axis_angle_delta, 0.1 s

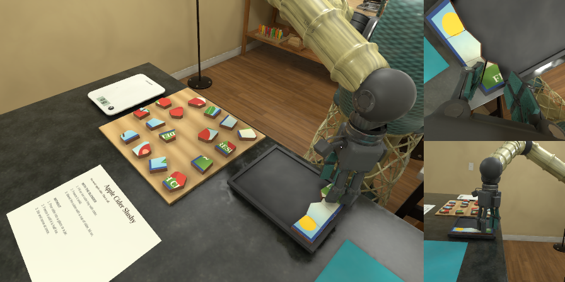R 731 -1 43, 1 0 -100, -85 -53 -1, 54. Camera 1183 5 505, -58 -46 -68, -62 78 0

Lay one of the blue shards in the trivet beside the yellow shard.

position: 0.1 -0.5 0.7
